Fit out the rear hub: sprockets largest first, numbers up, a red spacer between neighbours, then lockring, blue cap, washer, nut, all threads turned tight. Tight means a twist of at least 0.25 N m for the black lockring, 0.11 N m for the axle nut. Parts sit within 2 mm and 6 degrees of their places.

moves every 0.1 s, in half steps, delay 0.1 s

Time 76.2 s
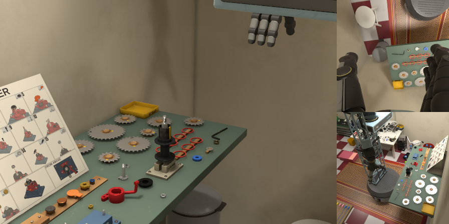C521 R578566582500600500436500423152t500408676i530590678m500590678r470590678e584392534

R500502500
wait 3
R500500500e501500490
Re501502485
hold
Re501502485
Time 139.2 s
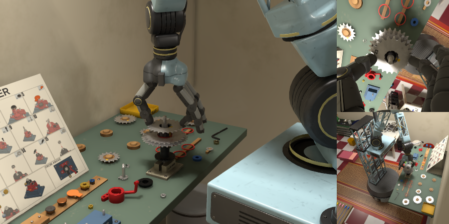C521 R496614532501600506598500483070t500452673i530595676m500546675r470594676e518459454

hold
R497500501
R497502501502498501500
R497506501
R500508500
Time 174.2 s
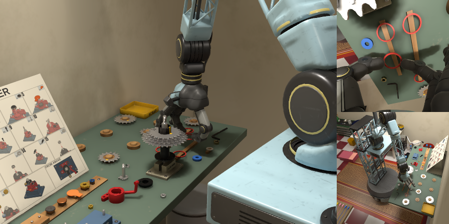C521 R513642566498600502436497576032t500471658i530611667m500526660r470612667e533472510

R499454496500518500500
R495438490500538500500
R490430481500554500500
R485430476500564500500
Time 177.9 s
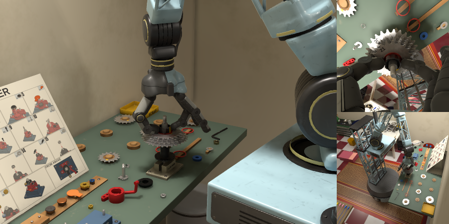C521 R495622532503600501595497532032t500471658i530607670m500526660r470609669e515462465

Rt500498500m500501500
Rt500498500i500501500m500502500
Rt500497500m500503500
hold
Ri500506495r500506496
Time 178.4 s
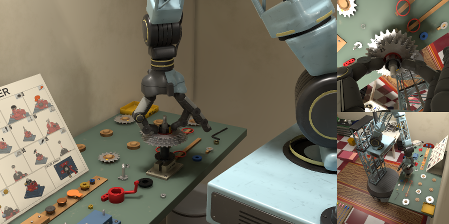C521 R495622533503600501595497532037t500468657i530611668m500529660r470611667e515462465

Ri500510492r500510493
Ri500511492r500510492
Ri500508494r500507494
Ri500504496
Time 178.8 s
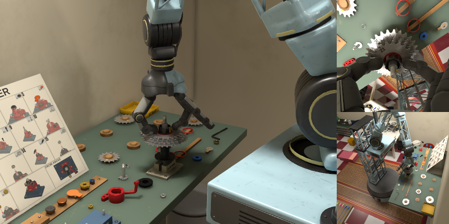C521 R495622533503600501595497532040t500467657i530621660m500530660r470620661e515462465

Ri500502498r500505496
Ri500501499
R499500502t500499500m500502500r500504496
R497492508t500495502i500505496m500505502
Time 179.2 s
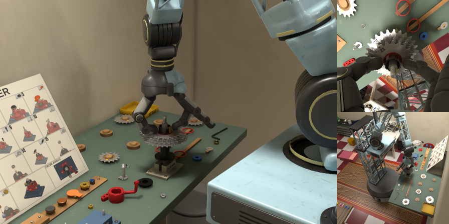C521 R495622533503600501595497532040t500467657i530622660m500530660r470623658e515462465

R493484519500504500500t500492507m500508507
R485488541500518500500t500489512i500502498m500507509
R475498563500532500500m500507509
R467510582500540500500t500494507m500505506
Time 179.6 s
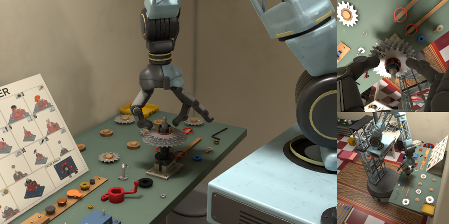C521 R493620539503600501597497523058t500458666i530625657m500539668r470625657e514462466

R465516592500544500500t500495504
R464520595501544503500t500499501
R463522597501544503500t500502499
R464522595501546503500
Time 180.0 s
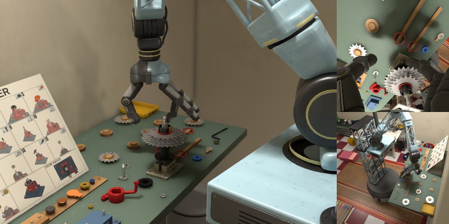C521 R485623558503600499600497491067t500453672i530625657m500543672r470625657e501473475

R462522595501546503500t500503498
R462522595501544503500t500501499
R464522595501544503500
R464522595504544501500
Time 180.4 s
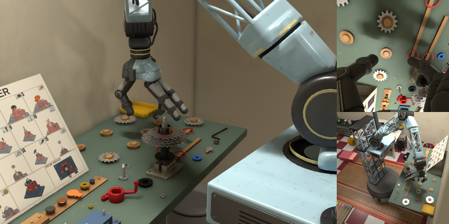C521 R477627579502600498591498458064t500456670i530625657m500543672r470625657e489487486

R464520595504544501500
R462520595503546503500
R463522597503546503500
R463524597503544503500
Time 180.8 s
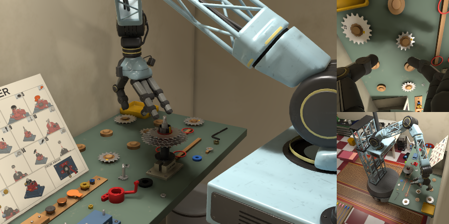C521 R468631599501600499571499430064t500456670i530625657m500543672r470625657e482504498

R463524593503544503500
R471528581504546501500
R476530566504542501500
R483530541503528503500
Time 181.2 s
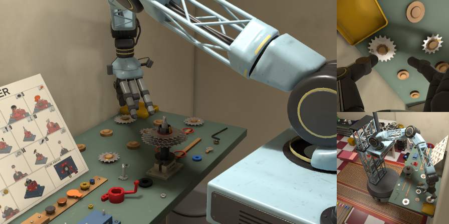C521 R461637618501600499544499410064t500455670i530625657m500543672r470625657e480522511

R492526523503514503500
R497516508
hold
hold
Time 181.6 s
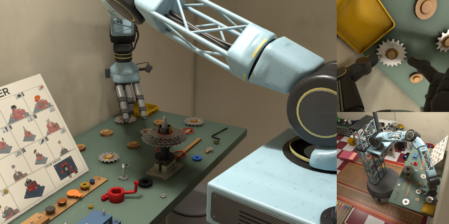C521 R459641622500600501535501406064t500455670i530625657m500543672r470625657e479529516

hold
hold
R499512502
R499522502
R497528501
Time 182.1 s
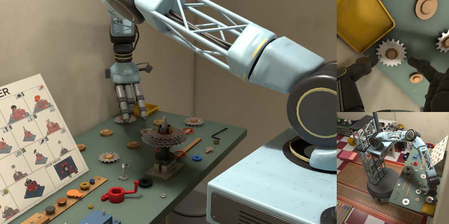C521 R459641622500600501535501406064t500455670i530625657m500543672r470625657e479529516

R497526501
R497520501
R500516500e494512500
R500510500
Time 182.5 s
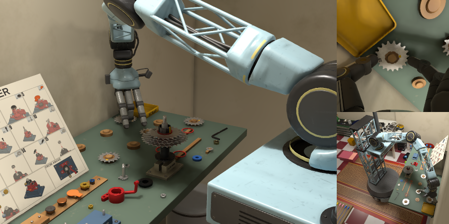C521 R459647622500600501535501406064t500455670i530625657m500543672r470625657e479532517

Rt500502497m500498498
R500506500t500505492m500499500
R500508500
Rt500504494
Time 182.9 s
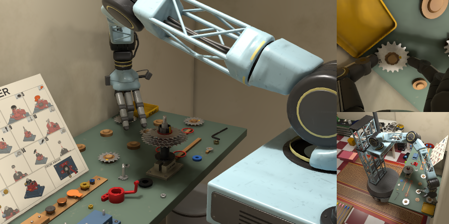C521 R459648622499600501535501406062t500457667i530625657m500543671r470625657e478533517

Rt500502500m500498500
Rt500501505i500497503m500492498r500497502
R501502498t500502505i500493506m500489498r500494506
Rt500504502i500493506m500489497r500493506
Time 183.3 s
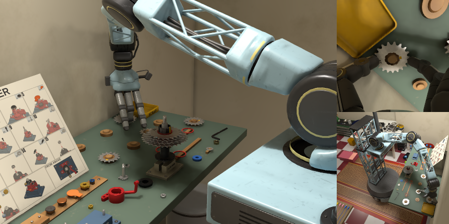C521 R459648622499600501535501406061t500459665i530625657m500542671r470624657e478534517

Rt500506499i500492506m500489497r500492506
Rt500507498i500492506m500490497r500492506
Rt500508497i500492506m500490497r500492506
Ri500492505m500489497r500492505
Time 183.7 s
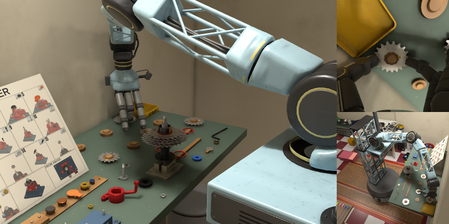C521 R459647622500600501535501406057t500458668i530615665m500538670r470615665e478533517

Rt500509497i500492505m500488497r500492505
R499500502i500492505r500492505
R499494502i500492505r500492505
R502484501i500493504r500492504
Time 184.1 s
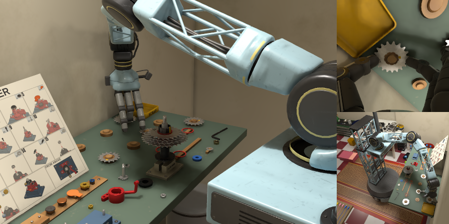C521 R459647622500600501535501406057t500458667i530606671m500539670r470605671e478533517

R503468499
R500460500
R500472500i500498501r500497501
hold
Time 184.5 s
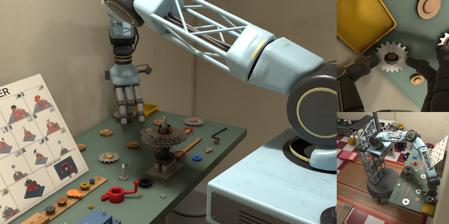C521 R459641622499600501535501406057t500458667i530600674m500539670r470597675e479530516

hold
hold
R501490496
R504476489
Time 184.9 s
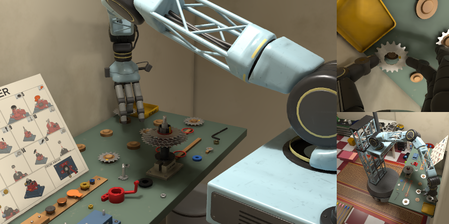C521 R459640622500600501535501406057t500458667i530598675m500539670r470595676e479529516

R513464471500496500500
R519458452500492500500
R527454431499490497500
R532454416499490497500
